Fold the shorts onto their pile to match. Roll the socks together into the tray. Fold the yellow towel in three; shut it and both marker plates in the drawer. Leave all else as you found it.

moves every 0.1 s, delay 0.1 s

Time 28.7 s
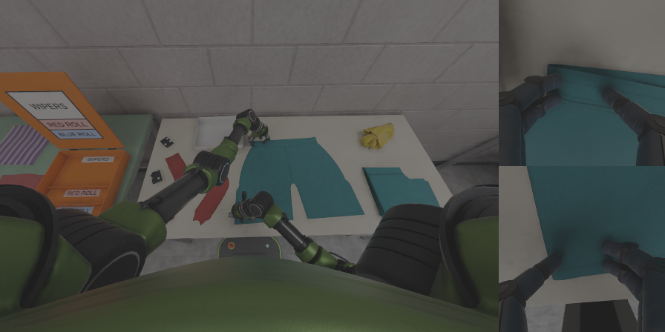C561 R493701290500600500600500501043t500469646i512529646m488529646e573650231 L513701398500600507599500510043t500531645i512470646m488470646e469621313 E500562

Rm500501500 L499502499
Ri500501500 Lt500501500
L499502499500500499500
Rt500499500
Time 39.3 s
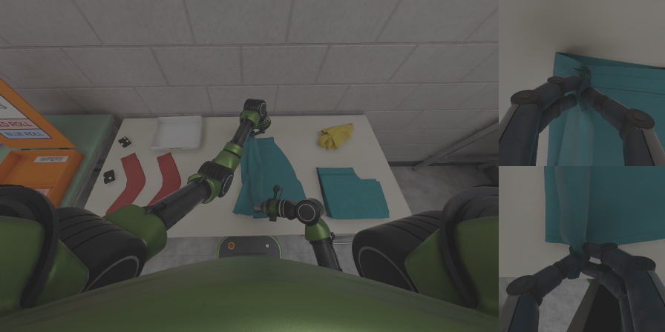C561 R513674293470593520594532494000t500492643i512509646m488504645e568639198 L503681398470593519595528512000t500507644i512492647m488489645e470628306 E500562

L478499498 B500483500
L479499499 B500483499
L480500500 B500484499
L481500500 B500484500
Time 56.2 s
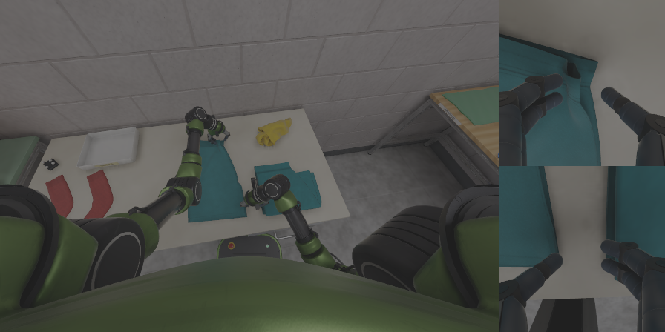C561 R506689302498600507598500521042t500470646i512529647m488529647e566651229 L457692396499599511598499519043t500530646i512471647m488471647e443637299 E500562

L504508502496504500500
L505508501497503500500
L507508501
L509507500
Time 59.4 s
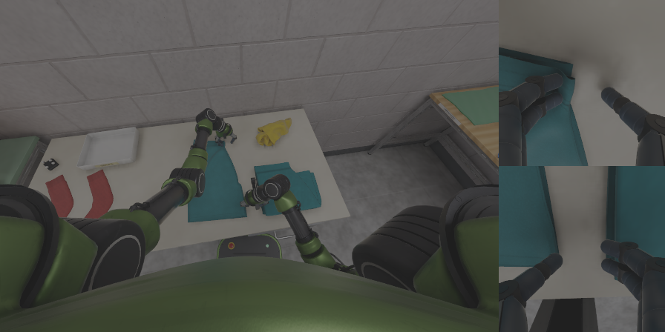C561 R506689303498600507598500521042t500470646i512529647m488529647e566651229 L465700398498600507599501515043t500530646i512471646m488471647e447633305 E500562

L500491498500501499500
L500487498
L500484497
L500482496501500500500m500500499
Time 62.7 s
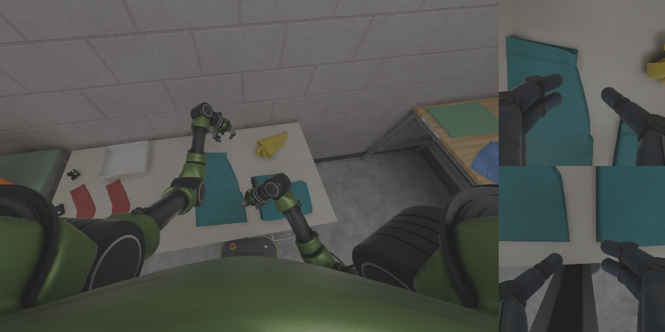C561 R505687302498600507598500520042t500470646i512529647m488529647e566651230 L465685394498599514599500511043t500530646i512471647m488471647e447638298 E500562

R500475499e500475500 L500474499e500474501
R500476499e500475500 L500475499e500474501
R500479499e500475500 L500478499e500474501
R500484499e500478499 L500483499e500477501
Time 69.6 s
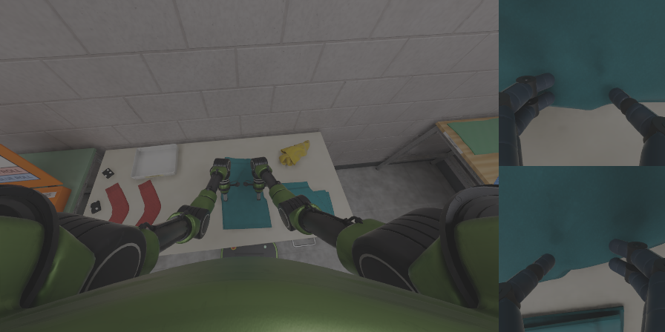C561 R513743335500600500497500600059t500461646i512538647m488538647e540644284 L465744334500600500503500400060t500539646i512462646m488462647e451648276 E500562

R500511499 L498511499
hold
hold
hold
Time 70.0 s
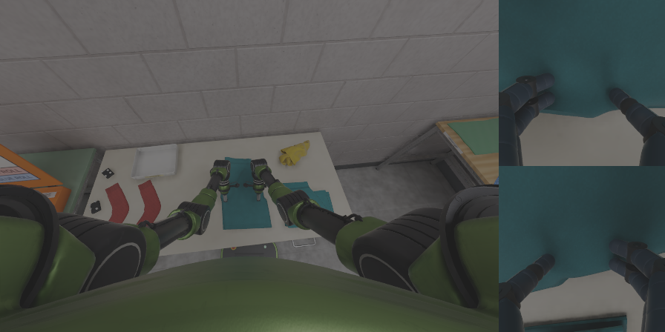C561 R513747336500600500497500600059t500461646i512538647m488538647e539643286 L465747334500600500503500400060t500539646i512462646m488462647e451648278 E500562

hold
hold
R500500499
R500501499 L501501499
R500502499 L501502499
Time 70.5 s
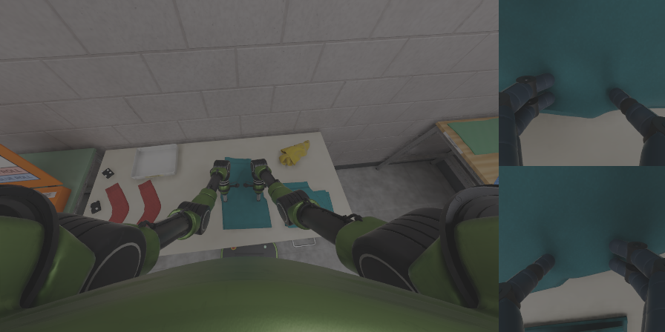C561 R513747336500600500497500600059t500461646i512538647m488538647e539643287 L465747334500600500503500400060t500539646i512462646m488462647e451648278 E500562

R500502499 L500502499
R500502499 L500502499
R500503499 L500502499
R501503499 L500502499
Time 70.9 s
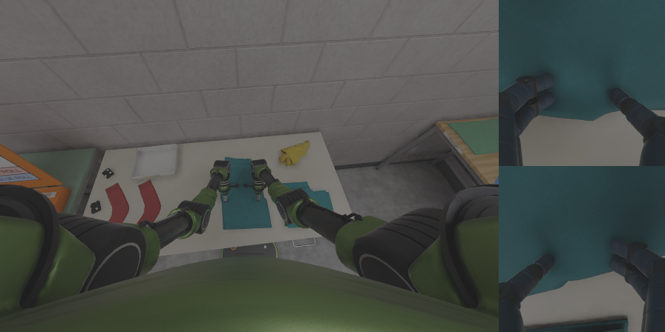C561 R513749335500600500497500600059t500461646i512538647m488538647e539642288 L465748334500600500503500400060t500539646i512462646m488462647e451647279 E500562

L500502499
hold
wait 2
Rt500505500i500495500m500495500 Lt500495500i500505500m500505500
R500501499
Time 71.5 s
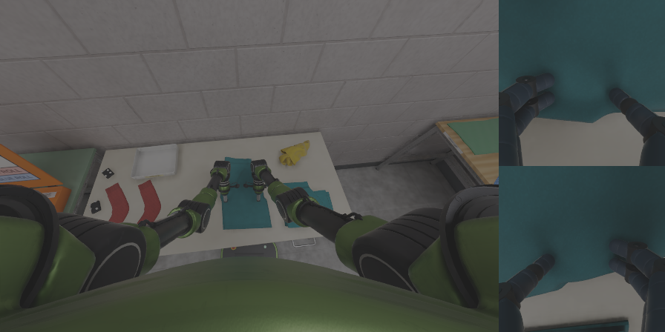C561 R513749336500600500497500600059t500461645i512538647m488538646e538642289 L465749334500600500503500400060t500539646i512462646m488462647e451647279 E500562

R500502499t500505500i500495500m500495500 L501501499t500495500i500505500m500505500
Rt500505500i500495500m500495500 L501502499t500495500i500505500m500505500
Rt500505500i500495500m500495500 Lt500495500i500505500m500505500
Rt500505500i500495500m500495500 Lt500495500i500505500m500505500
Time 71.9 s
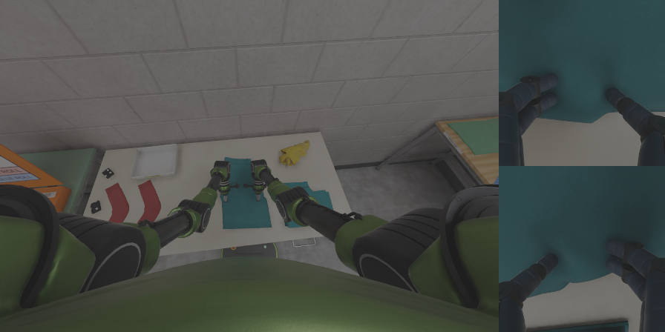C561 R513749336500600500497500600050t500466646i512533647m488533647e538641289 L465749334500600500503500400050t500534646i512467647m488466647e451647280 E500562

R501502498t500505500i500495500m500495500 Lt500495500i500505500m500505500
Rt500505500i500495500m500495500 Lt500495500i500505500m500505500
Rt500505500i500495500m500495500 Lt500494500i500505500m500505500
Rt500505500i500495500m500495500 L499502498t500494500i500505500m500506500
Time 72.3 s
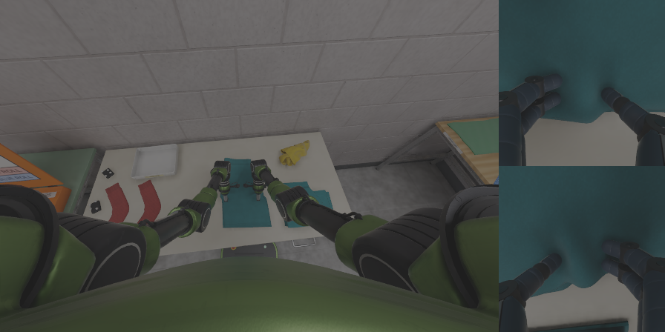C561 R513749336500600500497500600041t500470646i512529647m488528647e538641290 L465749334500600500503500400041t500529646i512471647m488470647e451647280 E500562

Rt500506500i500495500m500495500 Lt500494500i500505500
Ri500495500m500495500 Lt500494500i500505500m500506500
Rt500506500i500495500m500495500 L500502499t500494500i500505500m500506500
Rt500506500i500495500m500495500 Lt500494500i500505500
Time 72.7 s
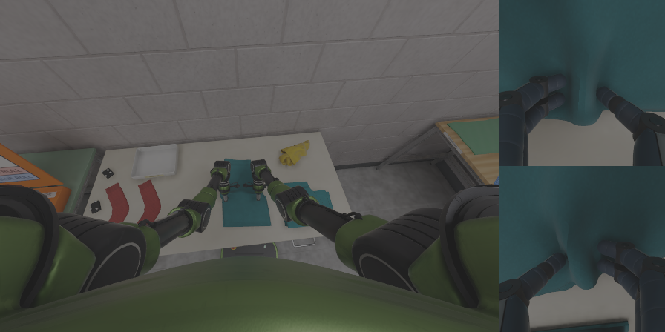C561 R513749336500600500497500600032t500475646i512524646m488523647e538641290 L465749334500600500503500400031t500523646i512476647m488475647e451647280 E500562

Rt500506500i500495500m500495500 Lt500494500i500505500m500506500
Rt500506500i500495500m500495500 Lt500494500i500505500m500506500
Rt500506500i500495500m500495500 Lt500494500i500505500m500506500
R500501498t500501500i500495500m500495500 Lt500493500i500506500m500506500
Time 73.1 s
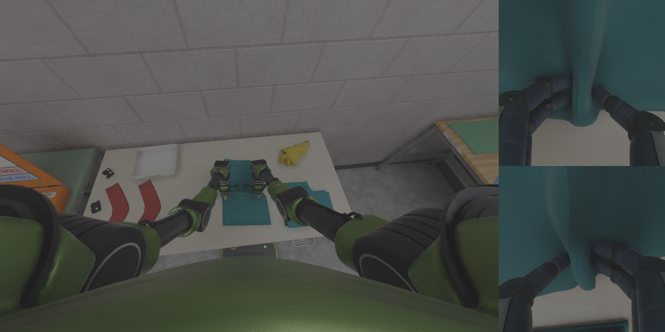C561 R513749336500600500497500600023t500480646i512520647m488519647e538641290 L465749335500600500503500400021t500518646i512481647m488480647e451647281 E500562

Ri500495500m500494500 Lt500495499i500506500m500506500
R501502498i500495500m500494500 Lt500499499i500506500m500506500
Ri500494500m500494500 Li500506500m500506500
Ri500494500m500494500 L500502498i500506499m500506499
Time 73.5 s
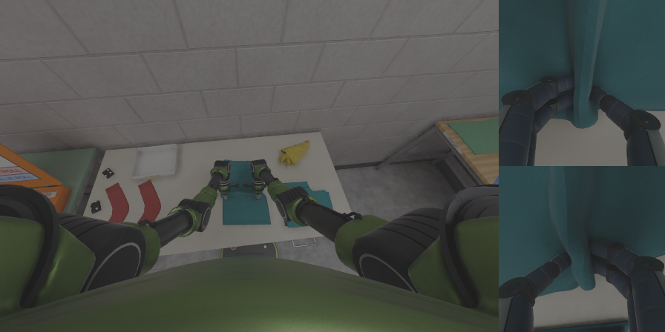C561 R513749336500600500497500600018t500480646i512516647m488515647e538641290 L465749335500600500503500400013t500516646i512486647m488485647e451647280 E500562

Ri500494500m500493500 Li500506500m500506500
Ri500493499m500493499 Li500506500m500506500
R501502497499500500500i500493499m500492499 Li500506500m500506500
Ri500493499m500492499 L499502497500500500500i500507499m500507499
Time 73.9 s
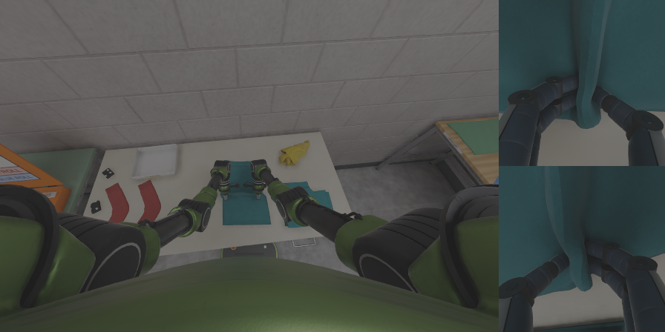C561 R513749336500600500497500600014t500479646i512511647m488510648e538641290 L465749335500600500503500400010t500517646i512490648m488490648e451647280 E500562

Ri500493499m500493499 Li500502499m500507499
Ri500493499m500498499 Lt500491497i500507497m500507497
Ri500493499 Lt500479490i500516492m500516492
Rt500514495i500490495m500488495 Lt500469483i500524487m500524487
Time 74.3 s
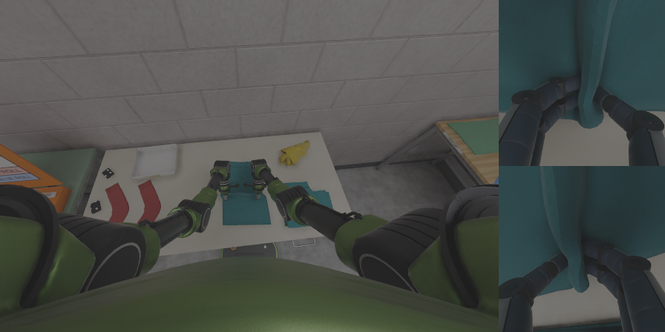C561 R513749336500600500497500600012t500478646i512507648m488507647e538641290 L465749335500600501503501400006t500516645i512493647m488493647e451647280 E500562

Rt500526488i500481489m500479489 L500502497t500468480i500526485m500525485
Rt500533481i500475484m500473484 Lt500469482i500526486
Rt500530483i500477486m500475485
L500502498
Ri500478488
R501502498
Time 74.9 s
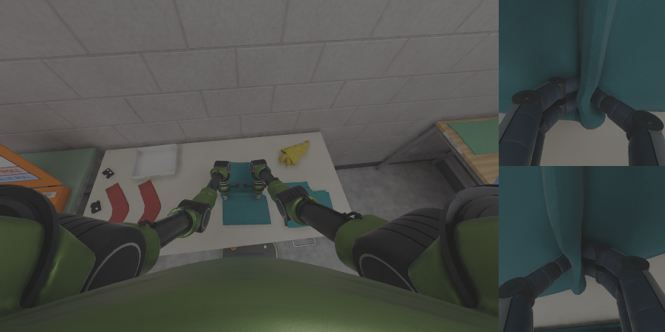C561 R513749336500600500497500600003t500483644i512504645m488503646e538641290 L465749335500600501503501400004t500514644i512493646m488494646e451647280 E500562

L500503498
hold
L500502498
hold
hold
hold
hold
hold
hold
hold
hold
hold
L500503498
R501502498
L500502498
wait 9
R501493498503500500500 L500494498502500500500
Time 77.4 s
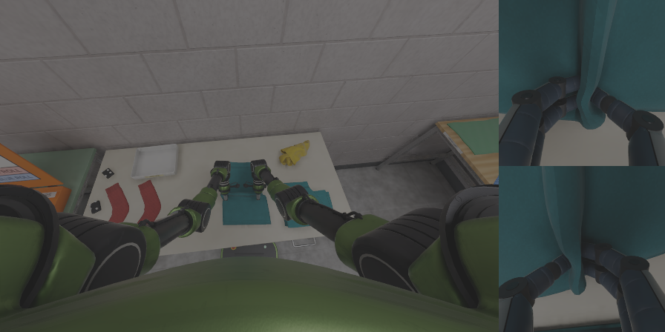C561 R513749336500600500497500600003t500483644i512504645m488503646e538641291 L465749335500600501503501400004t500514644i512493646m488494646e451647280 E500562

R501485498505500501500 L500486497504500500500
R501478497507500501500 L500478497506500500500
R501474497507500501500 L500474497507500501500
R501473497508500500500i500478487 L500473497508500501500
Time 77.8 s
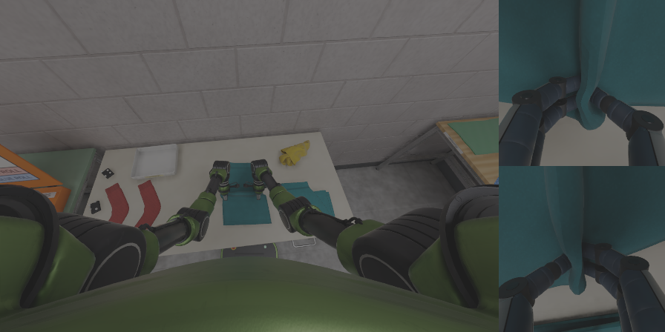C561 R513743335499600507497493600003t500483644i512504645m488503646e542647278 L465743334500600507503507400003t500514644i512493646m488495646e450650270 E500562

R500473498508500500500 L500474498508500501500
R500474499510500500500 L500474499509500500500
R500474499511500500500 L500474500510500500500
R501473499512500500500 L500473500512500500500
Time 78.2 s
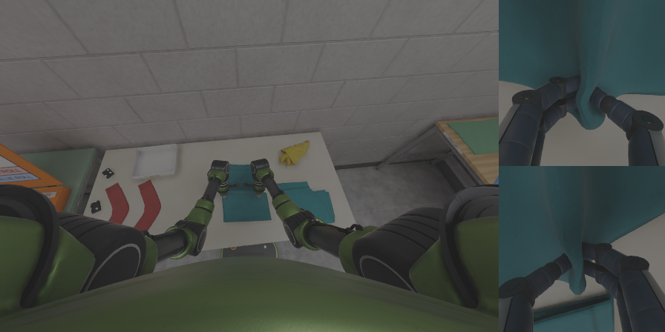C561 R513734336499598518497482598003t500484644i512504645m488504646e547651267 L465733334499598518503518402003t500514644i512493646m488495646e448652260 E500562

R501471499512500500500 L500472499512500501500
R501470499513500501500 L500471499513500501500
R500470500513500501500 L500470500513500500500
R500470501514500500500 L500470502514500500500
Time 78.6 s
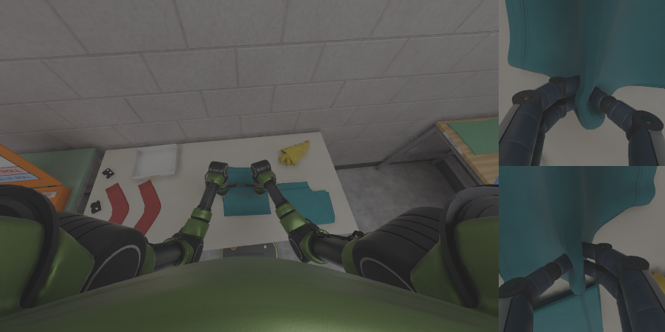C561 R513723336498594533497467594003t500484643i512504645m488504646e551653257 L465723335499594533503533406003t500514644i512493646m488494646e446653250 E500562

R500469503514500500500 L499469503514500500500
R501469504514500500500 L499468504514500501500
R500468504513500501500t500528485 L500467504514500501500
R501467505512500500500 L500467505513500501500
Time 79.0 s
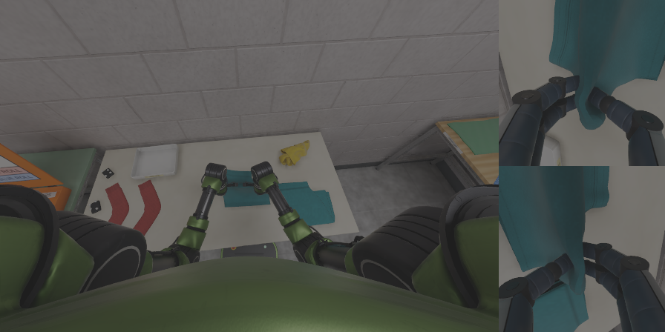C561 R513712338498587549497451587003t500484643i512504645m488504646e554653250 L465712337498588548503548413003t500513644i512493647m488494646e444653241 E500562

R500466508512500500500 L500467508512500500500m500524486
R500466510511500500500 L500467511511500500500
R500467512511500501500 L500467512511500500500
R500468513511500500500 L499468513510500501500
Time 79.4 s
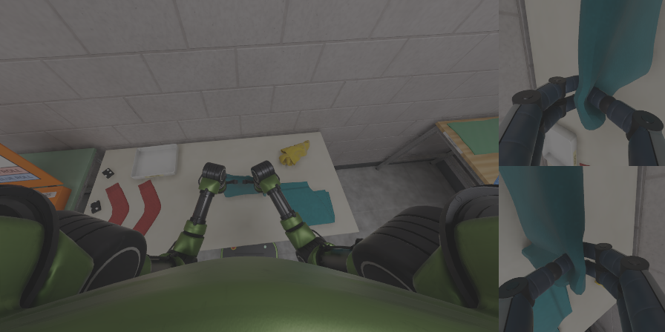C561 R513700342498580560498440580003t500484643i512504646m488504647e555653248 L465700341498580560503560420003t500513643i512493647m488494646e443653239 E500562

R500469513511500500500 L499469513510500501500
R500470513510500500500 L500470513510500501500
R501471512509500500500 L500471512510500500500
R501472512508500500500 L500472512509500500500
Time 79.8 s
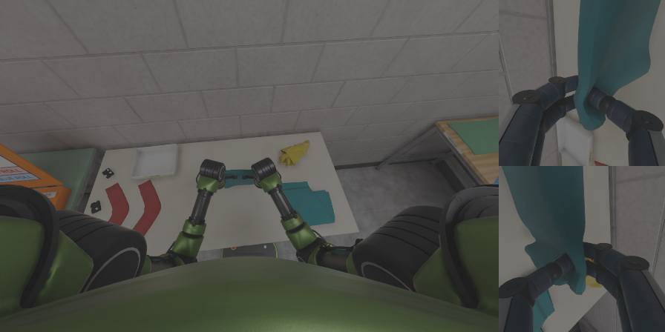C561 R512689347498572570498430572003t500484643i512504646m488504647e555653248 L465689346498572569502569428002t500513643i512493647m488494646e443653238 E500562

R500473511508500500500 L500473511508500500500
R500474512507500500500 L500474512507500501500
R500476512507500500500 L500476512506500501500
R500477512506500501500 L499477512506500500500
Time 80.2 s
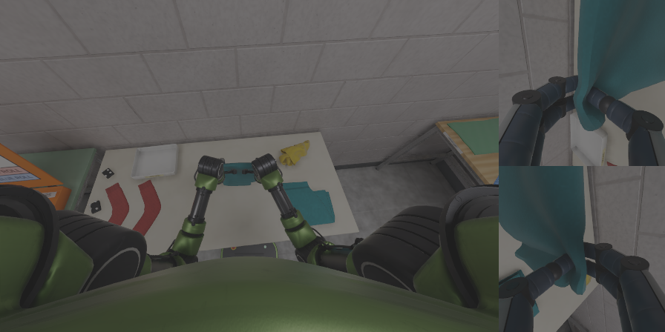C561 R512679352497566575498424566002t500485643i512504646m488504647e554653249 L465680351497566575502575434002t500513643i512493647m488494646e444653240 E500562

R500478511506500501500 L499478511506500500500
R500478511506500500500 L499479511506500500500t500472484
R500480510506500500500 L500480510506500501500
R500486507 L500486507
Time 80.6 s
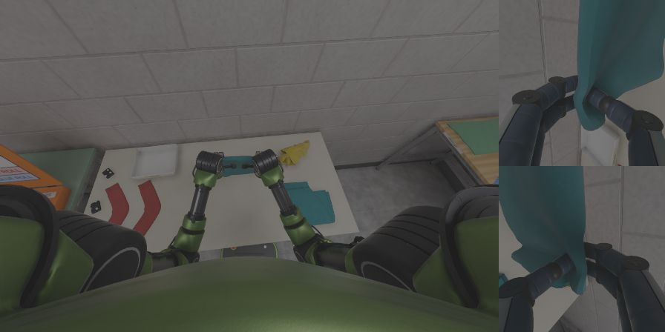C561 R512672357497560580498420560002t500485643i512504646m488504647e553653252 L464672355497561580502580439002t500512643i512492647m488494646e444653243 E500562

hold
L500497500501500500500
hold
hold
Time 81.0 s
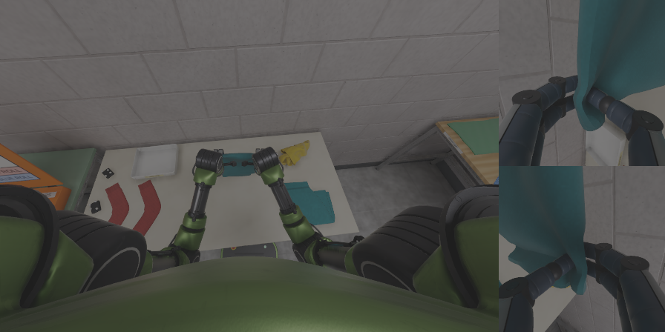C561 R512670358497559581498419559002t500485643i512504646m488504647e553653252 L464670356497559581502581441002t500512643i512492647m488494646e445653244 E500562

hold
hold
hold
hold
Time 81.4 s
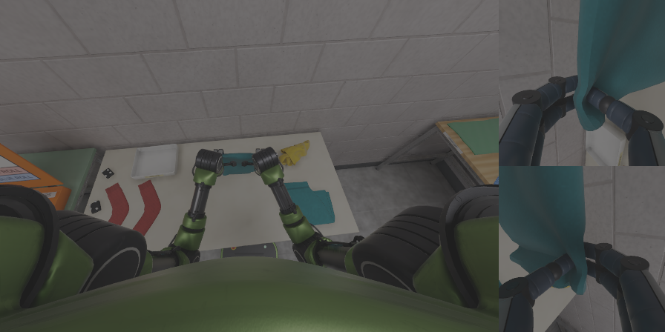C561 R512670358497559581498419559002t500485643i512504646m488504647e553653252 L464670356497559581502581441002t500512643i512492647m488494646e445653244 E500562

hold
hold
hold
hold
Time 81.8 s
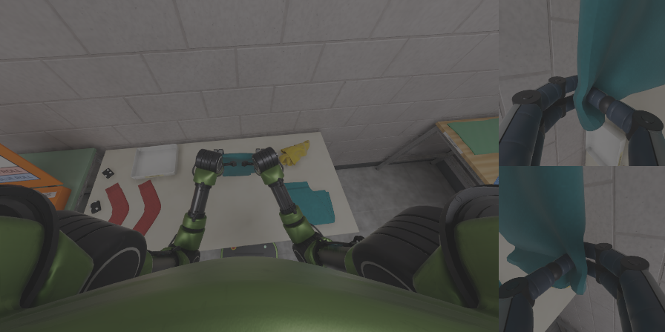C561 R512670358497559581498419559002t500485643i512504646m488504647e553653252 L464670356497559581502581441002t500512643i512492647m488494646e445653244 E500562

hold
hold
hold
hold
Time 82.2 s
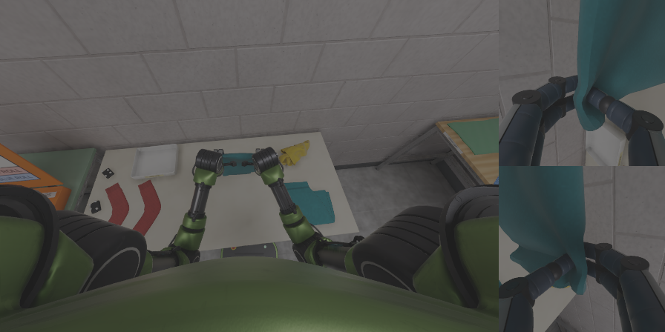C561 R512670358497559581498419559002t500485643i512504646m488504647e553653252 L464670356497559581502581441002t500512643i512492647m488494646e445653244 E500562

hold
hold
hold
hold
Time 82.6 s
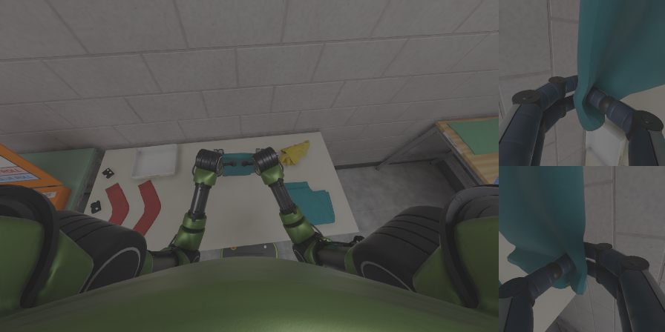C561 R512670358497559581498419559002t500485643i512504646m488504647e553653252 L464670356497559581502581441002t500512643i512492647m488494646e445653244 E500562

hold
hold
hold
B499498500
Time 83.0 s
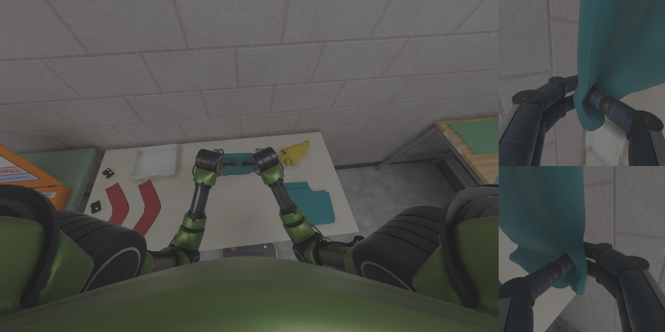C561 R512670358497559581498419559002t500485643i512504646m488504647e553653252 L464670356497559581502581441002t500512643i512492647m488494646e445653244 E500562

B497492501
B494483503
B491473504
B489465505
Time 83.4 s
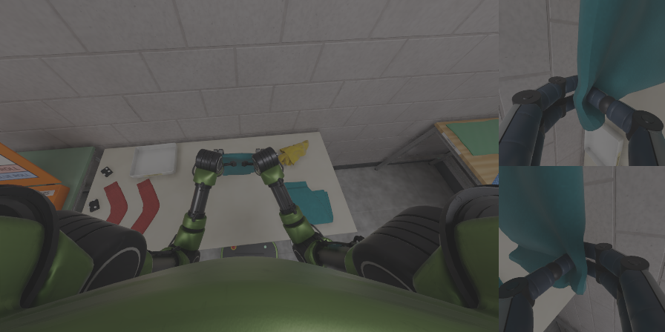C561 R513670357497559581498419559002t500485643i512504646m488504647e555653251 L466671356498559581502581441002t500512643i512492647m488494646e447653243 E500562

B486457506
B483450507
B482444508
B481440509
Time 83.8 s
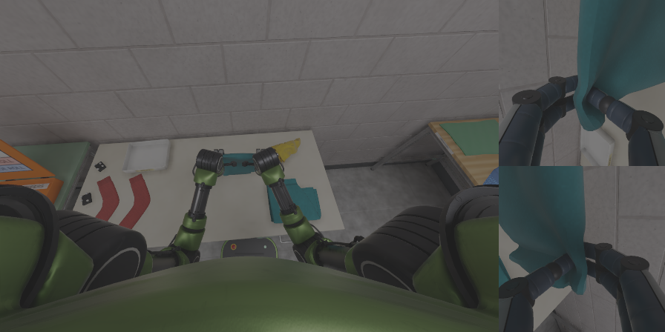C561 R513670358497559581498419559002t500485643i512504646m488504647e553653252 L465670356497559581502581441002t500512643i512492647m488494646e445653244 E500562

B479437509
B478435509
B478434510
B479435510
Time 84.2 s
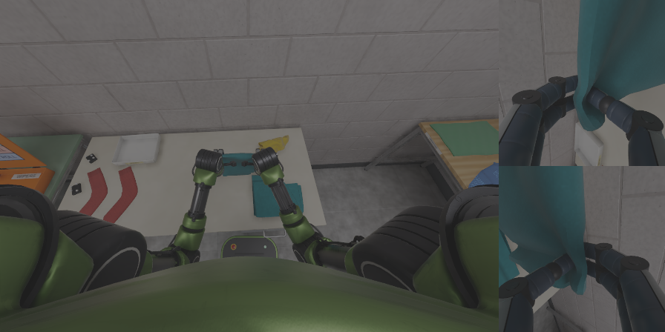C561 R512670358497559581498419559002t500485643i512504646m488504647e553653252 L464670356497559581502581441002t500512643i512492647m488494646e445653244 E500562

B480437509
B480440508
B481445508
B484451507
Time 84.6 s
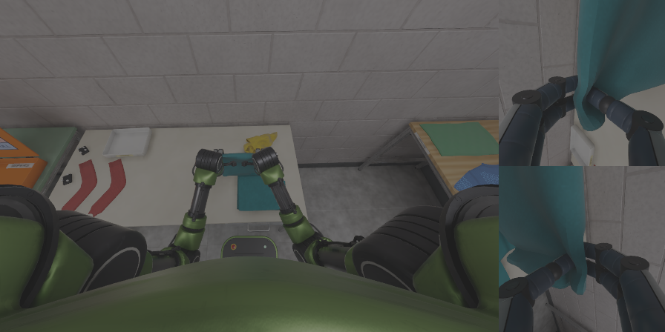C561 R512670358497559581499419559002t500485643i512504646m488504647e552653252 L464670357497559581502581441002t500512643i512492647m488494646e444653244 E500562

B486457506
B488464505
B491473504
B495482503
